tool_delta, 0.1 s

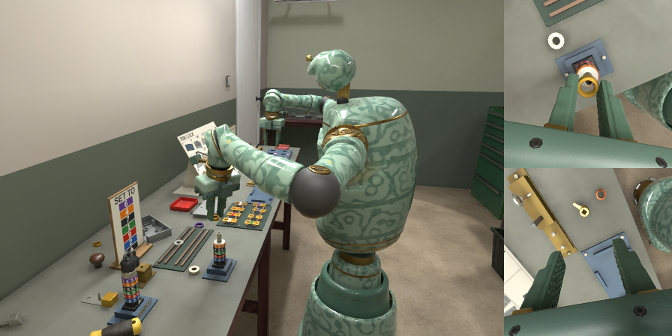R 96 359 1526, 0 100 0, 88 0 -48, 50. L -97 383 800, -12 98 16, 77 -1 64, 21. Base. Camera 558, 0 30 95, 100 0 0

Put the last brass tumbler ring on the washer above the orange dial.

R500500500 L487505526500500500479 B500500500
